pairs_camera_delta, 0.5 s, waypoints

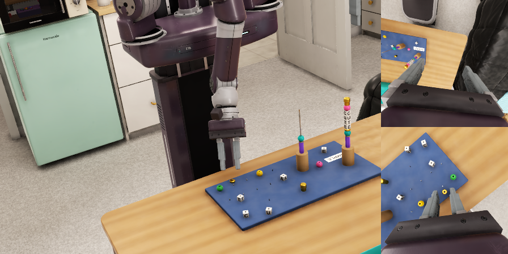R 106 102 1421, 7 99 -9, -98 9 16, 28. L 485 -298 1430, 14 89 44, 91 -29 30, 94. Base. Camera 778, -15 -89 -43

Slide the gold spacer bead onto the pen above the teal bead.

R: position x=+4 y=+29 z=-1 rotation rx=-0.2 ry=-0.1 rz=-0.2 | L: position x=+0 y=+0 z=+0 | base forward=+0 left=+0 turn_left=+0.0
